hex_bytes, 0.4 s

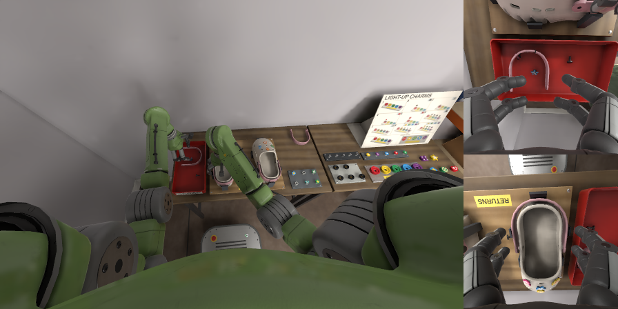R -40 678 312, 0 100 0, -100 0 -6, 111, tips 19 -64 147, 18 63 147, -18 63 147, -18 -65 146. L -233 667 395, 15 99 2, 7 0 -100, 53, tips 19 40 142, 18 -29 131, -18 -29 131, -18 29 131. Base. Head -5 60. Camera 776, 0 87 50, 100 0 0

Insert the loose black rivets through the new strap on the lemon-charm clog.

7C96FD6ED7CE7FAAC35F38008618008007537F380074D7F38008AB7FF84B8C28078097D67E5C4C80075F7B280085680780085A8058007AC807800800800800800
